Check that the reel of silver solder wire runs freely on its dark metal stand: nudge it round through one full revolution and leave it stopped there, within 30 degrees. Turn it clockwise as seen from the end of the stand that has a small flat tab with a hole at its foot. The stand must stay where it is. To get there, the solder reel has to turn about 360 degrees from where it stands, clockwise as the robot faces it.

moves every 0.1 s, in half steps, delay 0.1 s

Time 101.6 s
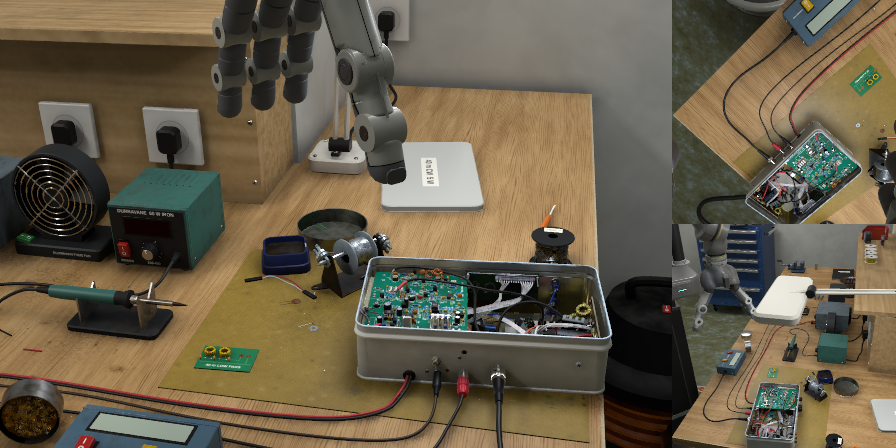C526 R495551404500600500449500586152t500408676i530590678m500590678r470590678e438430342

hold
R503510512500500496500
R508528533503500489500
R510544552504500484500
R514554566507498480500
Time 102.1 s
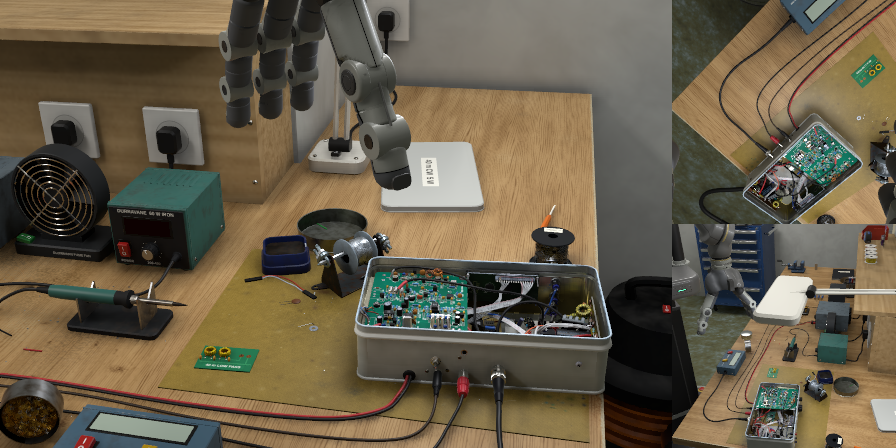C526 R496555409505600501449502586152t500408676i530590678m500590678r470590678e439431344

R517560571507498477500
R516562574506498475500
R516562574506498475500
R516560574506498475500
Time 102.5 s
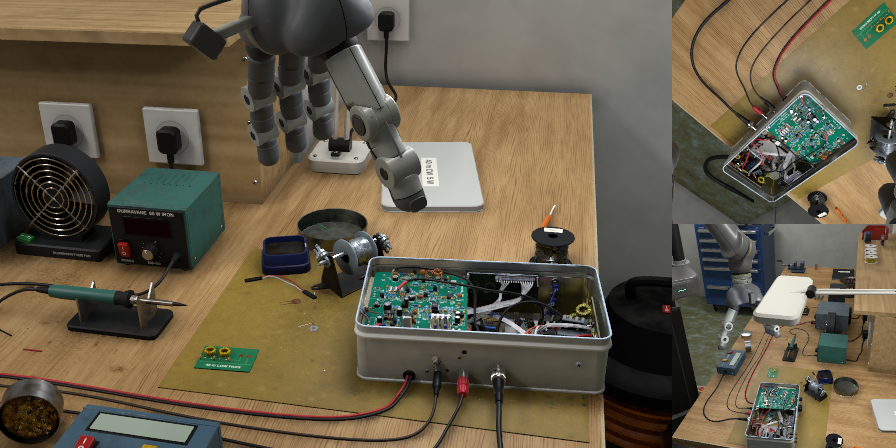C526 R500568425522597505449507586152t500408676i530590678m500590678r470590678e442437357

R515560572508498474500
R515562572508498474500
R515562572506498475500
R518562573506498475500
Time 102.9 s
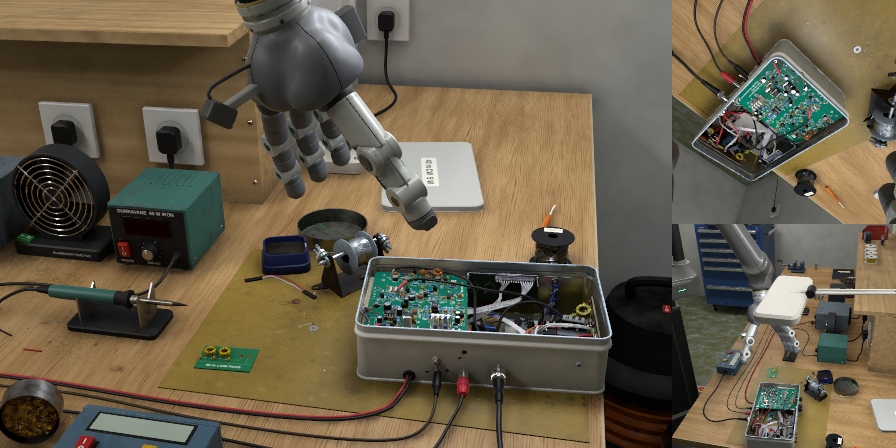C526 R504582441538592510450512586152t500408676i530590678m500590678r470590678e439447375

R518560569507498477500
R514554562507498477500
R512544551507498480500
R508534542505498485500
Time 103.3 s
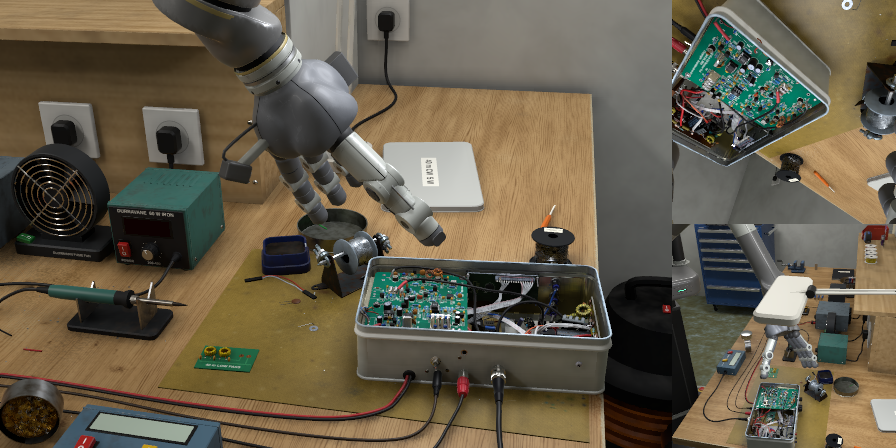C526 R507595456552584514451516586152t500408676i530590678m500590678r470590678e429463393

R507522524504500491500
R505508509
hold
R500498500
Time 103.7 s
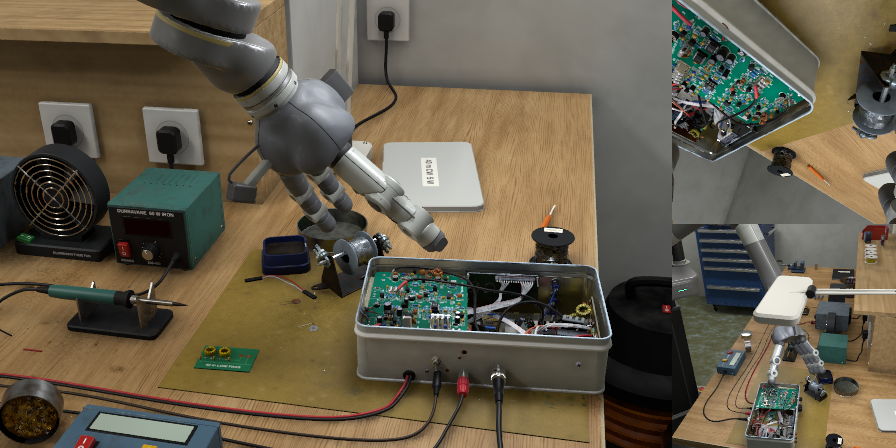C526 R508599461557581515452517586152t500408676i530590678m500590678r470590678e423471400

hold
R509504507
R525510518
R531514521
R530516519
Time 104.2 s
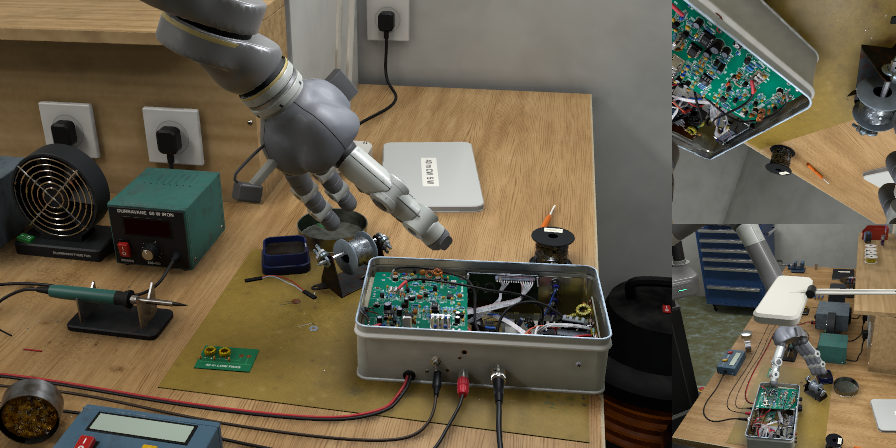C526 R511600463557581516452517586152t500408676i530590678m500590678r470590678e425473401

R519518512
R509522504
R506514494
R511502484
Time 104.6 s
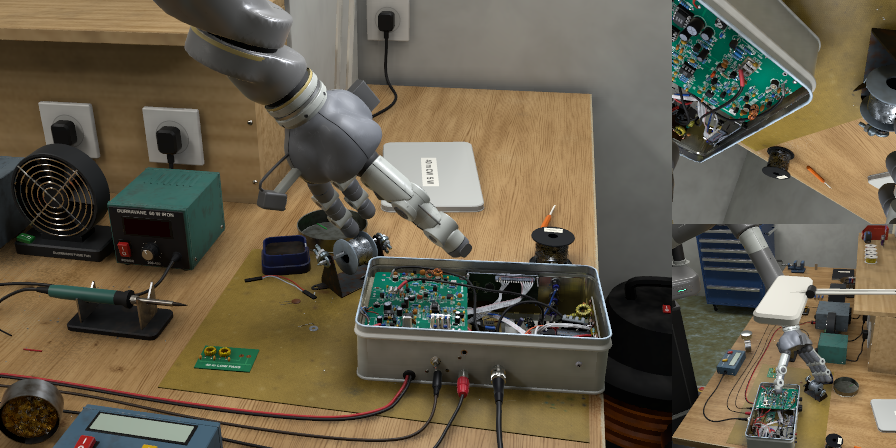C526 R515604465557581515452517586152t500408676i530590678m500590678r470590678e430478403

R517498478
R520502474i500498501
R513496483i500497501
R506486490i500495502
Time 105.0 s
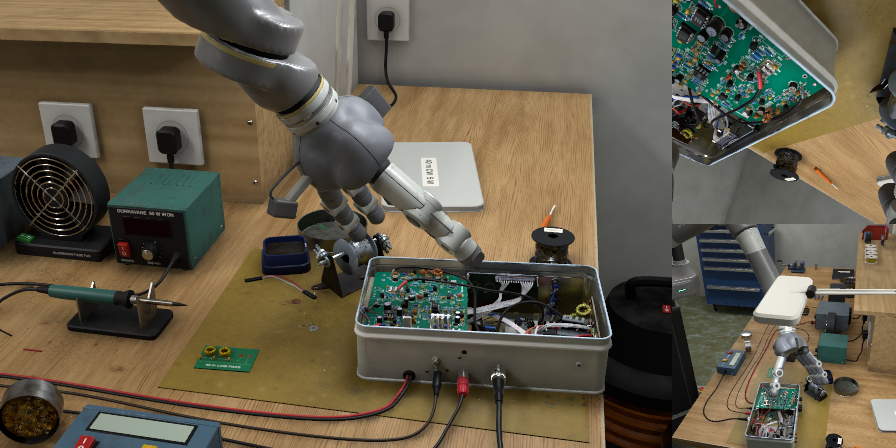C526 R518604462557581516452516586152t500408676i530594676m500590678r470590678e431477402

R492484510
R476492530i500499500
R475508531
R489520516i500501500
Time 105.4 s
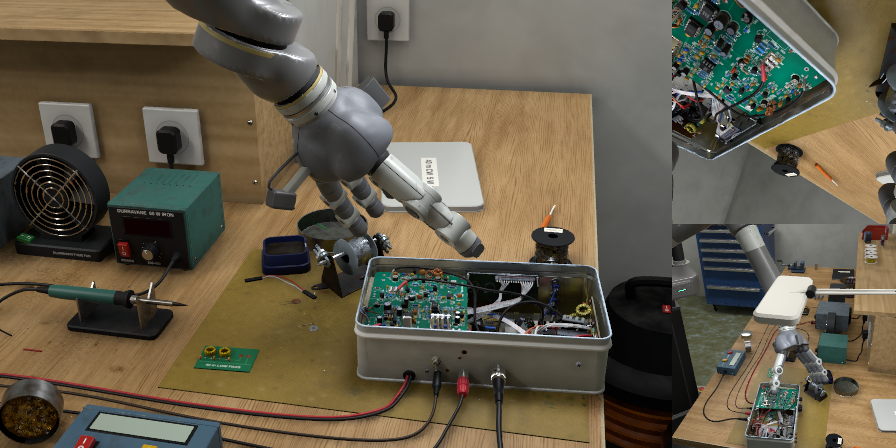C526 R517602463557581516452517586152t500407676i530590678m500590678r470590678e430476401

R502516496
R513504483
R519498477
R520502474i500497501
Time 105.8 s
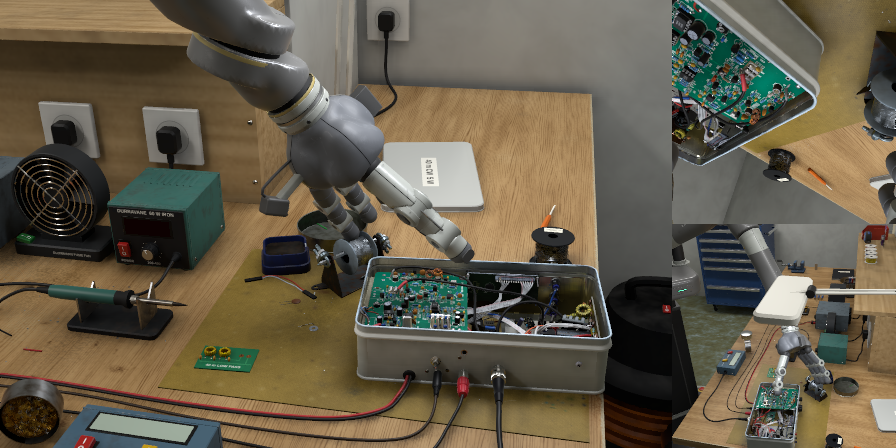C526 R516605464557581516452517586152t500407676i530593677m500590678r470590678e430478403

R513496483i500496501
R507486491i500494502
R493484511i500497501
R476492530i500500501
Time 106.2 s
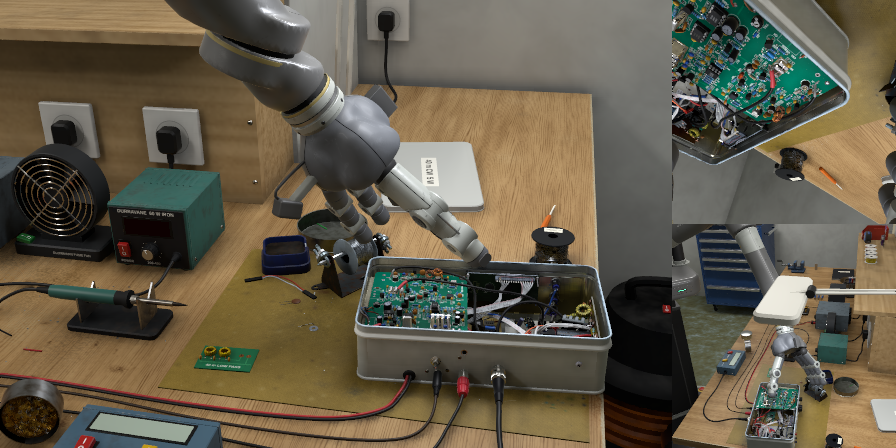C526 R519603461557581516452516586152t500407676i530590678m500590678r470590678e431476401

R475506531i500501500
R488520514
R502518496
R513504483
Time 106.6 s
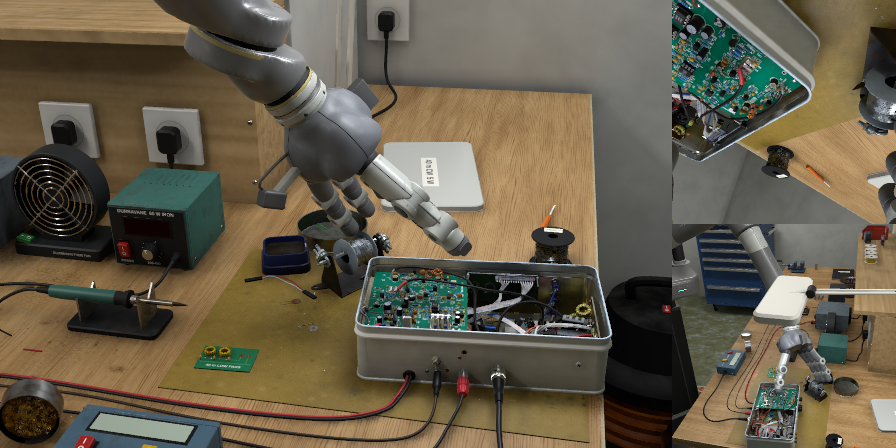C526 R515604466557581516452517586152t500407676i530590678m500590678r470590678e430478403

R518498475
R520502474
R513498483i500497501
R507486491i500495502
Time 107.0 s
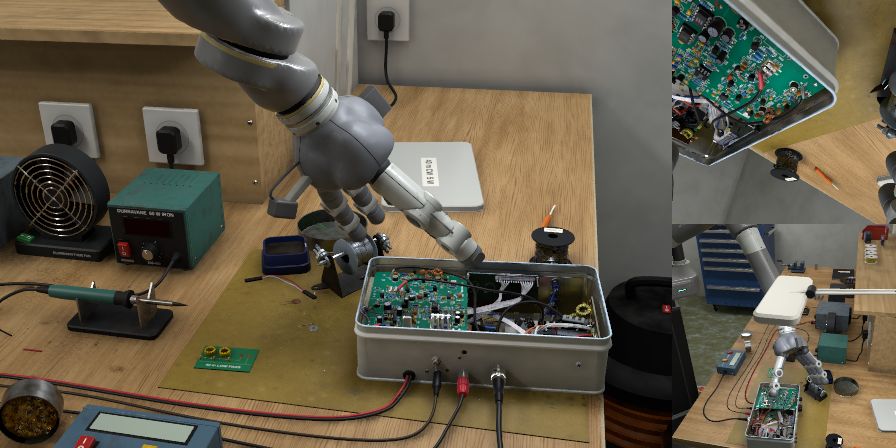C526 R518604462557581517452516586152t500407676i530594676m500590678r470590678e431477402

R479480503
R443484510i500499500
R443492510
R474498506i500501500
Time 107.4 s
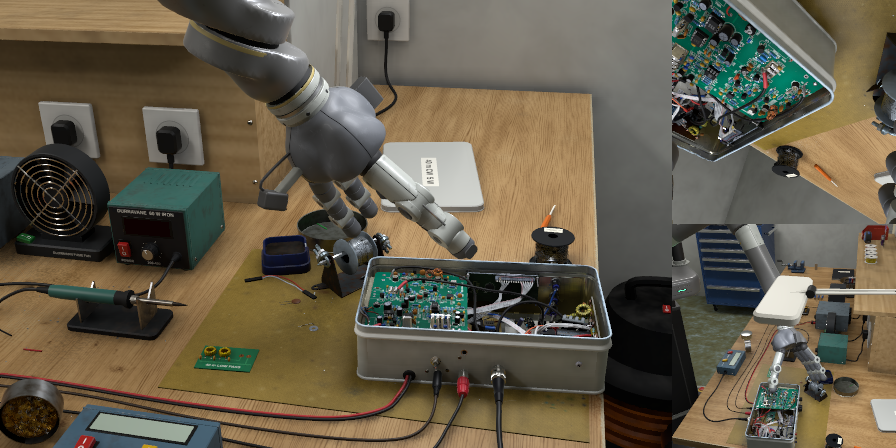C526 R513601461557581516452517586152t500407676i530590678m500590678r470590678e427474401

hold
hold
R504500502
R519504512
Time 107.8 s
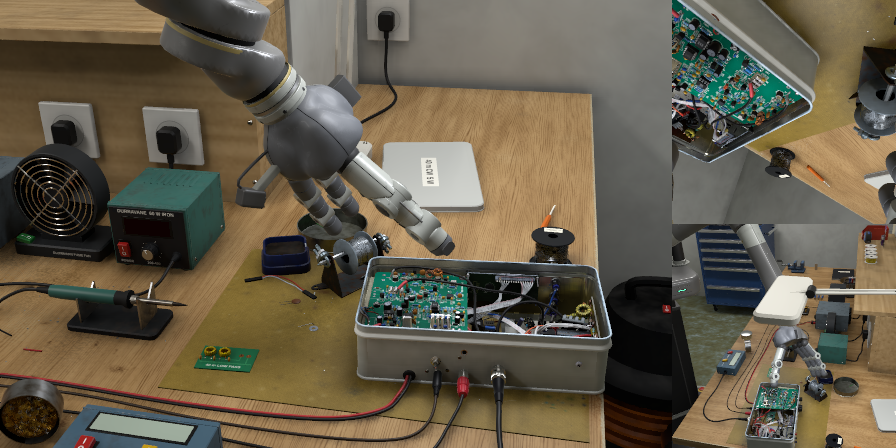C526 R510601462557581516452517586152t500407676i530591678m500590678r470590678e424474401

R536512521
R528520516
R509520504
R504510491
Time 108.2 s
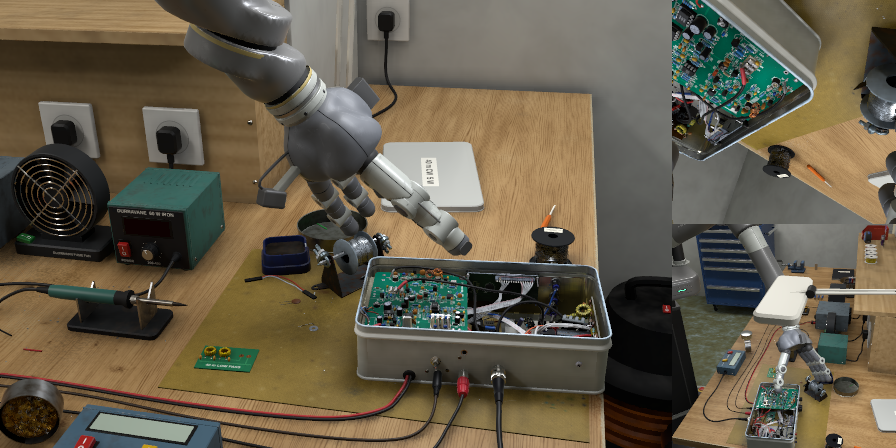C526 R516604465557581515452517586152t500407676i530591678m500590678r470590678e430478402

R512500481
R521500476
R520500474i500497501
R511492484i500495502
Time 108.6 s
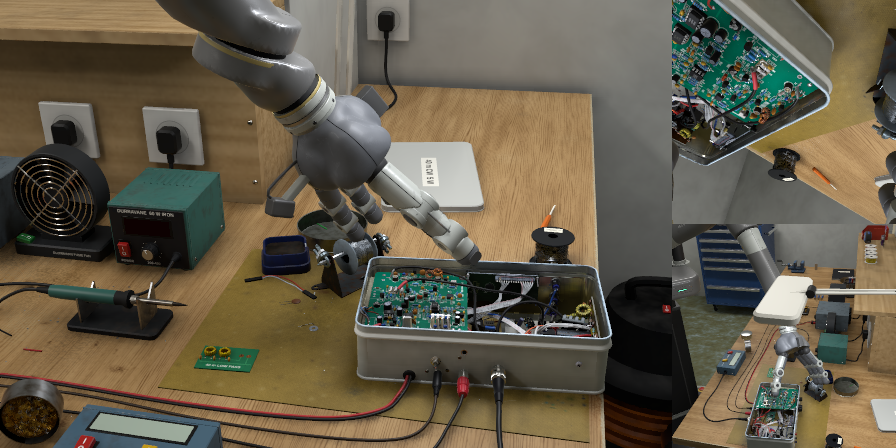C526 R518604462557581516452516586152t500407676i530594677m500590678r470590678e431477402

R500482493i500494502
R480466493i500498501
R456458484i500501500
R436448475
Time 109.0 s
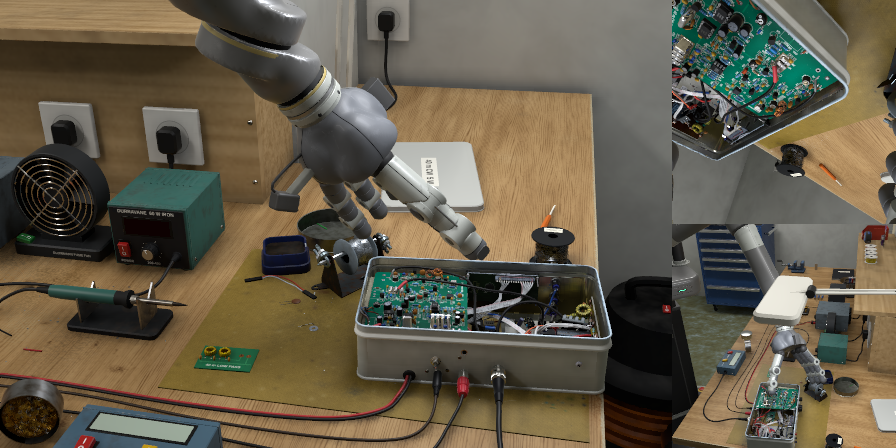C526 R518600460557581516452517586152t500407676i530589679m500590678r470590678e430473400

R428444466
R429448463
R439456464
R464474479
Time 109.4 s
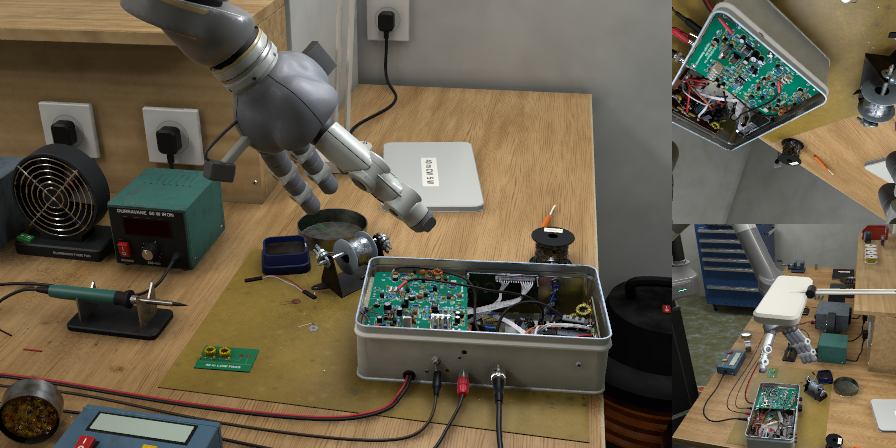C526 R503589453557581517452517586152t500407676i530591678m500590678r470590678e416460394

hold
hold
hold
hold
